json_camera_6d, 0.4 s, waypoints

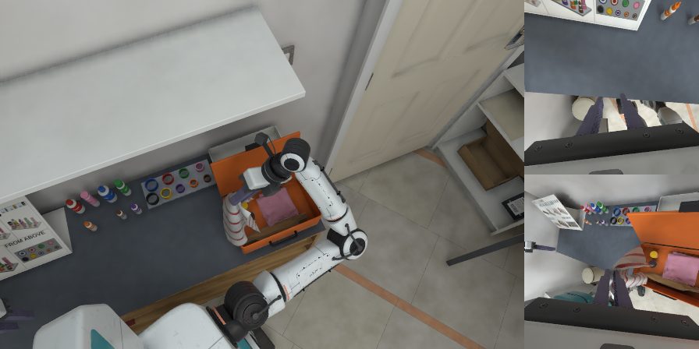R -68 70 960, -55 44 70, 74 -13 66, 9. L -702 428 1005, 9 38 92, 79 -59 16, 40. Base. Camera 1281, -1 -40 -91
{"right": {"position": [-0.068, 0.070, 0.960], "rotation": [-0.385, -0.887, 0.257, 0.739, -0.129, 0.661], "gripper": 0.009}, "left": {"position": [-0.702, 0.428, 1.005], "rotation": [-0.606, -0.713, 0.353, 0.790, -0.590, 0.164], "gripper": 0.040}, "base": [0.000, 0.000, 0.000]}

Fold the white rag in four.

{"right": {"position": [-0.019, 0.048, 0.975], "rotation": [-0.383, -0.890, 0.247, 0.731, -0.128, 0.670], "gripper": 0.007}, "left": {"position": [-0.702, 0.428, 1.006], "rotation": [-0.607, -0.712, 0.353, 0.789, -0.592, 0.163], "gripper": 0.040}, "base": [0.000, 0.000, 0.000]}
